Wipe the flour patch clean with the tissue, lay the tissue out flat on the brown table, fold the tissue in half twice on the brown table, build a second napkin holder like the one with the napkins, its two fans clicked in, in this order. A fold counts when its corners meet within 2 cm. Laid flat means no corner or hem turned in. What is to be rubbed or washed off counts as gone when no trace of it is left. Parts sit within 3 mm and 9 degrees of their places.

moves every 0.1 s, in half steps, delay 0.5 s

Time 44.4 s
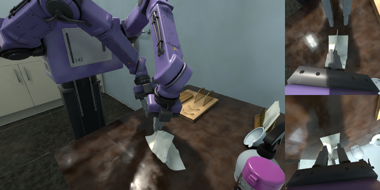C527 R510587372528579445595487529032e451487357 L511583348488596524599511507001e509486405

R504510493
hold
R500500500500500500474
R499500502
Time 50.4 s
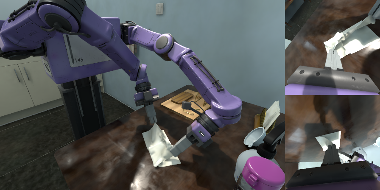C527 R510593367528579445595487529002e452494352 L523599335429570487529545584001e525526409

R491418505510484510500e456460459 L504402508499512473500
R476424507513470513500 L504408517499504466500
R464432509514458514500 L504418527501496464500
R453446510513450516500 L504434537502486463500
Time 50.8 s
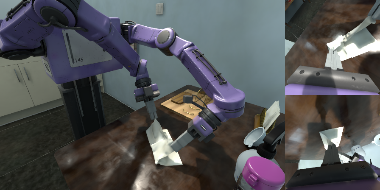C527 R510586367527579446595487529002e450490351 L524592335430571488531545584001e527521410

R450456508511446515500e426496426 L501448542505480465500
R447466505509444515500e426508426 L500460547507476469500
R448472504507444514500e428520428 L499466548508474471500
R449478502507444514500e430520437 L495472550510472475500
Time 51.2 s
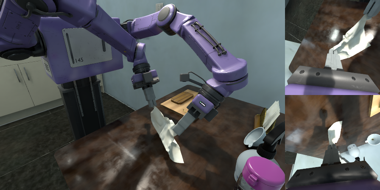C527 R508572368528584454591491540002e443484344 L525575337443581490542539582001e528500413

R450482501505442512500e429520444 L494476552512470476500
R450484498504442514500e431522451 L491480555512468479500
R453486495503442513500e433530455 L487482557514466480500
R455488494501442511500e438530462 L485486560514464483500
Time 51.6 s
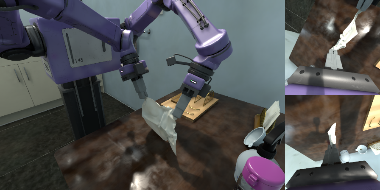C527 R499565370533589470574494567002e430482332 L525566344462592486539529588001e523478420

R458490494501442511500e443534466 L482488560516464484500
R459492493500442510500e446532471 L480490562516462487500
R461496491498442512500e451532475 L476492563515460489500
R464498491498442509500e455534479 L474494564515458491500
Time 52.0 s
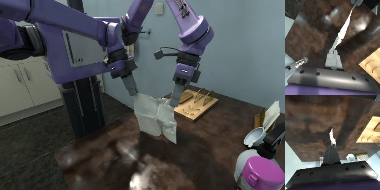C527 R490561370534593485548496588002e417485321 L524562353478597487525519595001e513464426

R466498491496442507500e458532481 L469498566514456493500e448474525
R469500490498442506500e461530484 L467500566512454495500e459476531
R474500491496442505500e466530488 L461500566510452498500e468478539
R476500491497442503500 L457500565506448499500e466478542
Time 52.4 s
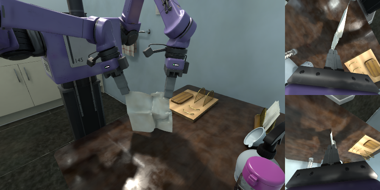C527 R483559369531595497515498599002e406491315 L521560363490599492504509600001e500456429

R478500492499442502500 L454500566504446501500e471478548
R482500493500444500500 L451500563503446500500e497478560
R485500496500448500500 L452500559503450500500e538482573
R490500497500456500500 L459498547502456501500e561490571
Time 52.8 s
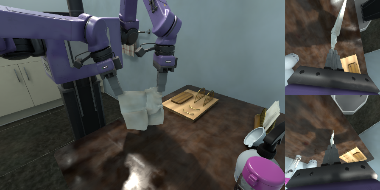C527 R477559367526596506480499598002e399496311 L515559375496600497478502597001e490451433

R496500499499466502500 L469498534499466502500e561498558
R498500499499478502500 L481500520500478500500e539500535
Le519502515
hold
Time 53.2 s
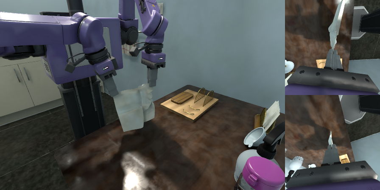C527 R473559366522596514448500585002e393502310 L507559386497600498448500585001e485447442

hold
hold
hold
hold
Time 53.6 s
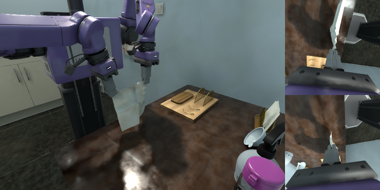C527 R472559365519597517432500574002e392504309 L502559392497600497433500574001e494445452

hold
hold
hold
hold
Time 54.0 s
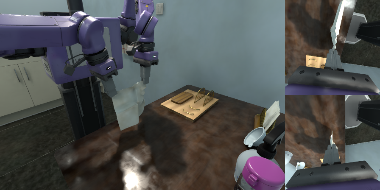C527 R472559365519597518432500573002e392504309 L502559392497600498432500574001e495446453

hold
hold
hold
Re496470505
Re494442511
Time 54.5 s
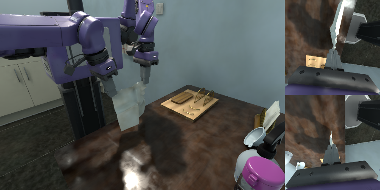C527 R472559365519597518432500573002e392504309 L502559392497600498432500574001e495446453

Re495420519
Re495414525
Re497412532
Re501412537
R500500500e501412542
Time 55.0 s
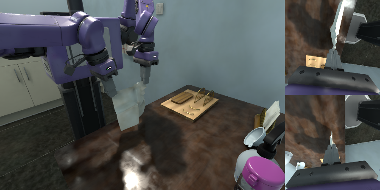C527 R472559365519597518432500573002e392503309 L502559392497600498432500574001e495446453

Re505414548
Re507416555
Re509420559
Re509424564
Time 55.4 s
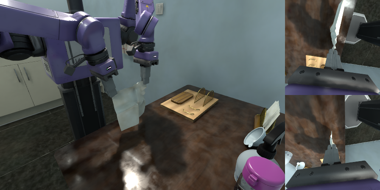C527 R472559365519597518432500573002e392489313 L502559392497600498432500574001e495446453

Re511428569
Re514434571
Re514440571
R498500499e517448571
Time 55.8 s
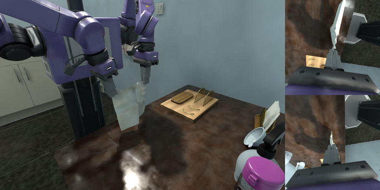C527 R472559365519597518432500573002e393474321 L502559392497600498432500574001e495446453

R504506495502500501500e522466552 L504506495500500503500
R512516489505500504500e529492518 L509516489503498505500
R522530479508498506500 L521530478506498508500
R531542469511496509500 L529544467511500509500
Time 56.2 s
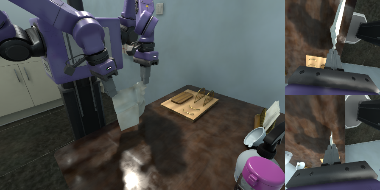C527 R472559365519597518432500573002e395461333 L502559392497600498432500574001e495446453

R537552458512494510500 L537552458514500511500
R540556455514494511500 L541556456514500514500
R541558456515496513500 L541558456514500514500
R541558456514496514500 L543558457514500514500
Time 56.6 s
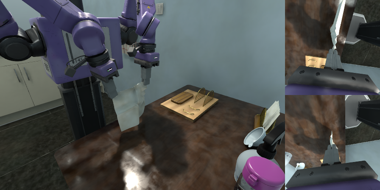C527 R473561365518597519432498573002e399455342 L502561391496600499432498573001e497446451

R542558455514494514500 L541558456514502514500
R542558455514494514500 L542558455514500514500
R542558455514494514500 L542558455514500514500
R542556455515496513500 L542558455514500514500
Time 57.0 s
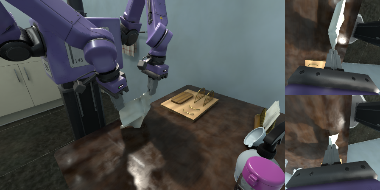C527 R480570358510596527430488570002e408463334 L509570384488599507433486573001e505453439

R544556456515494513500 L542556455514502514500
R542556455515494513500 L542556455515502513500
R542556455514494514500 L542556455515500513500e529612452
R544556453514496514500 L542556455514500514500
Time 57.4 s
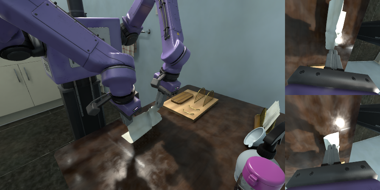C527 R487580350501593536429475566002e418477327 L516580376479596517435474571001e515465426

R544554456513496513500 L542554455514500514500
R541550459513496513500 L541552456513502513500
R535542464511496509500 L533544463512500510500
R526532472508496506500 L523532472509500508500
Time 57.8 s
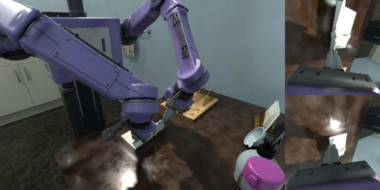C527 R494590342491589545430463560002e428493324 L524590368471592526438461569001e521481416

R518522481505498504500 L517520480506500505500
R509512489e536596573 L512512489
R504504495502500501500e522564555 L507506495
hold
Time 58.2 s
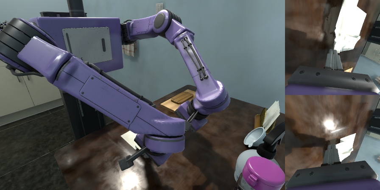C527 R502599334482583552432452555002e439512329 L531599360463587534442450565001e524504408

L498500499502500501500
hold
R500500500 L500500500
hold
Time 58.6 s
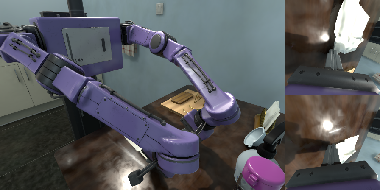C527 R505603331480581555432448552002e446531340 L534603357461584538444446563001e520522405

hold
hold
hold
R497496503500500500514e489478470 L496496505500500500513
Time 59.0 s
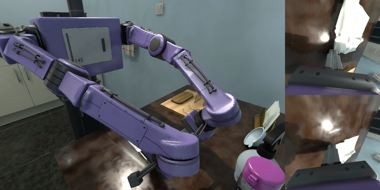C527 R505603330480581555432448552002e448535344 L534603357460584538444445563001e520525405

R495492503e479458449 L495492506
R495480496500500500500 L502478501
R503470487500500500506 L508470494500502500503
R504466493494500498500 L511468493494508498500
R493474505489502494500e469416446 L506476499490518497500
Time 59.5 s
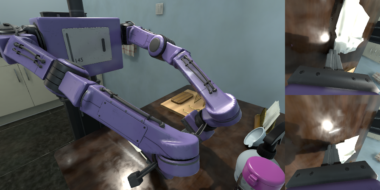C527 R505603330480581555432448552006e448535343 L534603357460584538444445562001e519526405

R480482515486504491500 L503484505485524496500
R475486515485506490500 L502488507485526496500
R475484518483506489509 L504488508483530496504
R469478531476506485500 L503484513475544492500
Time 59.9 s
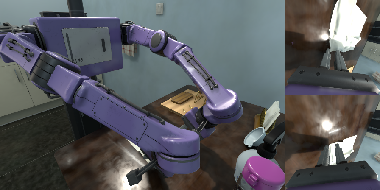C527 R504599329479581555432448552022e445530337 L534599357461584538445445563017e521521405

R459472544467506481509 L500480518465560489505
R449466556461508475500 L499474523456574487500
R441462563456510472505 L497470526452584486504e512380564
R445464561459510474500 L492472525450588485500e516392575
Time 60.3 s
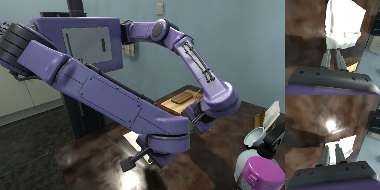C527 R502596332485586548431456558031e439515328 L535597357468588536453452574022e522512406

R454470553465508479500 L488474524449592487500
R468480536477506487500 L483478527461596491500
L477482531477600497505
L475488534493604499500e528486554
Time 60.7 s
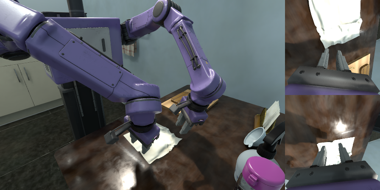C527 R495591339498596529430477568045e429494325 L536593360485596525482473594031e523494410

L472492534500606500503e533500551
L472492537502606501500
L471492538500604500500
L469494534497604500500
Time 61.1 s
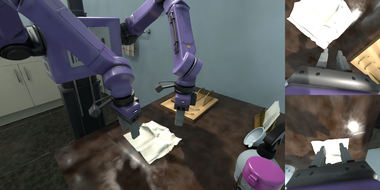C527 R488586347511599510432500573045e424473334 L534589365499600501535499594036e526478424

L470496527496604502503e534518544
L472498516493606502500e538528545
L474500510489606504500e540536546
L475500505486604504500e538540545
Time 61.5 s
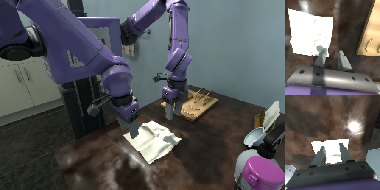C527 R487586347511599509432500574045e424471335 L529587371500600500584500554038e531476433

L476500504485602506500e537544543
L477500502486590504500e530540535
L483500502489574504503e523534529
L489500501493548502500
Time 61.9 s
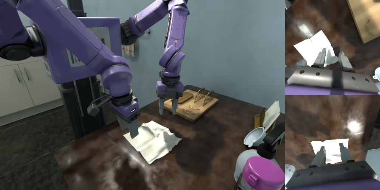C527 R487586347511599510432500574045e424471335 L524586375498600497600502493041e537478441

L493500502496524502500
L497500500
L497500500500502500500
hold
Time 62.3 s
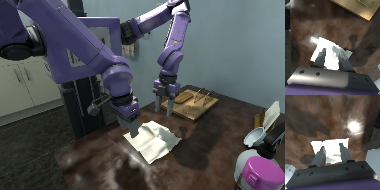C527 R487586347511599510432500574045e424471335 L520586376492599491579501439041e543485448

L500500500
hold
hold
R501510514508500494500 L482508493501500498497
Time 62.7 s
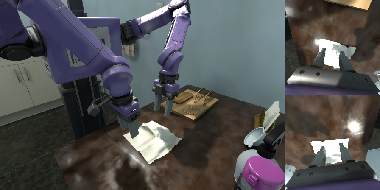C527 R487586347511599510432500574045e424471335 L519586376489599490568500427044e545488451

R506524531514500486500 L461516484503500497494
R509542549523498475500 L439526473505500494500
R511550559529498467500 L427532466505500494497
R510550557531500469500 L426538468505500494500e464504411
R509546549526500472500 L433542471505500494500e466514418
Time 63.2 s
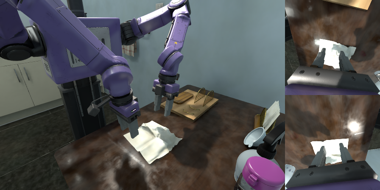C527 R488586347511599510432500574045e424471335 L519586376489599491568500427044e545488450

R505542532517500483500 L451548478
R503538518 L467550483
R502536507 L480550489
R500532503501500498500 L488546495
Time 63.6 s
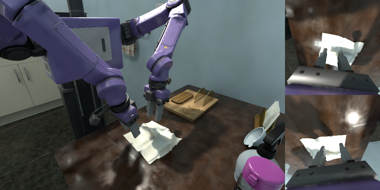C527 R489593356525594523432500573045e423477330 L508591372493600493568500427035e541487440

R499522502 L502532507
R500512500 L516516518
L527502524
L531500528e520498532
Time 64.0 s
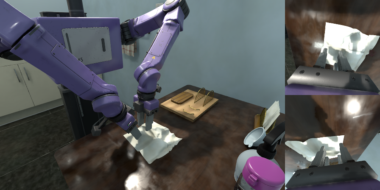C527 R490601361534589532432500573045e422486323 L500599368495600496568500427035e536490427

R500504500 L531500528e522498536
L531500528
L531500528
L533500529
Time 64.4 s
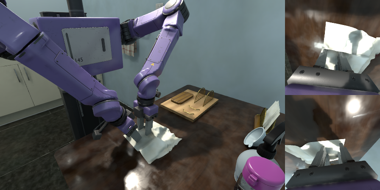C527 R490604361534588533432500573045e424489323 L501604369495600495568500427035e535493424

L537500533
L541500539
L545500542e522500552
L547500544500500500503e523502557
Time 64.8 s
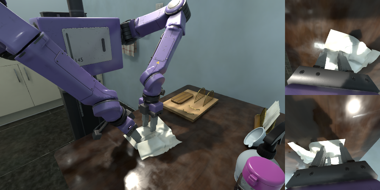C527 R490604361534588532432500573045e424489323 L506604374495600495568500427035e539492430

L548494542499500502500e520502563
L546482535497500503516e518498569
L540452515491500511500e517496584
L532424493484500516508e513494591
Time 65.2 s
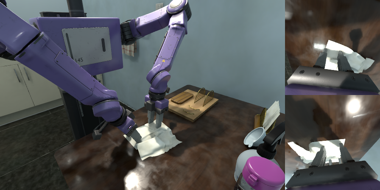C527 R490604361534588532432500573045e424489323 L513604380495600495568500427035e542491436

L524414481483500517500e508498584
L517424480484500516500
L510452488491500511500
L505478494
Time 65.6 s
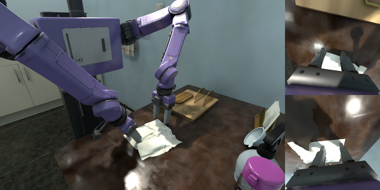C527 R490604361534588532432500573045e423489323 L521603387493600494568500427051e545492447

hold
hold
hold
L484514492497500503493
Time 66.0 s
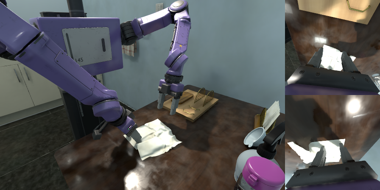C527 R490604361534588532432500573045e424489323 L525589385484597484568499427059e547491462

L467530483495500506480
L448548475492500509500
L440558472491500511496
L448558475491500511500
R501502498499500502500 L463554482
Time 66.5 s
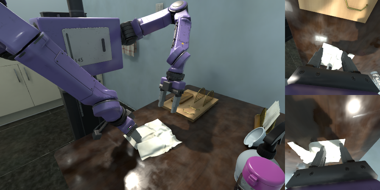C527 R490604361534588532432500573045e424489323 L525587384482597483568500427059e547491465

R499488492495500506500 L479548491496500505500e505530475
R500476482490500510500 L493542496e504526483
R510474469490500510500 L497528500e504518493
R519482464
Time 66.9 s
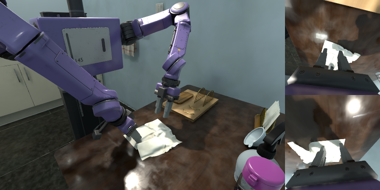C527 R490604361534588532432500573045e424489323 L518594381478596480568500427035e548494458

R526492465
R527498468
R524500473
R523498478 L500500500
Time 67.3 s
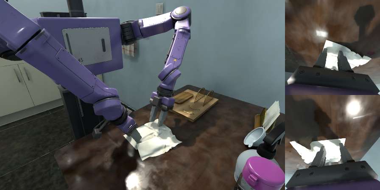C527 R490602360532590530432500573045e424487324 L513603378475594478568501427035e549499453

R519494480499500502500 L500486500
R516486477496500505500 L504468498501500498503
R503462474487500513500 L516450490505500494500
R491438470479500522500 L530442483510500488506
